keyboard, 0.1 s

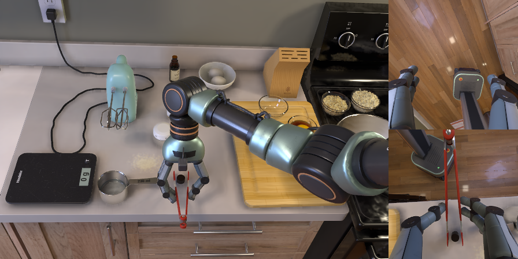R 21 768 517, 2 93 -37, -100 1 -3, 25, tips 0 -21 146, 12 20 146, -12 21 147. L -313 718 14, 0 100 0, 47 0 88, 126, tips 0 75 145, 12 -74 147, -12 -74 147. Camera 832, 5 73 68, 100 -6 0

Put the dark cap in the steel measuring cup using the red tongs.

R> x14
